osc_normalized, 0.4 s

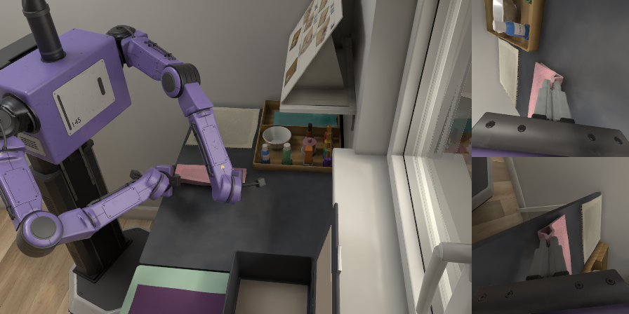R 301 99 806, -28 73 -63, -22 59 78, 4. L 504 174 805, -27 73 -63, 22 -59 -78, 4. Base. Camera 1075 -710 1829, -41 63 -66, 87 49 -7

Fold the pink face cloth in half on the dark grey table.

[0.015, -0.035, -0.045, 0.012, 0.005, 0.000, 0.90, 0.012, -0.038, -0.045, 0.005, 0.005, -0.006, 0.91, 0.000, 0.000, 0.000]
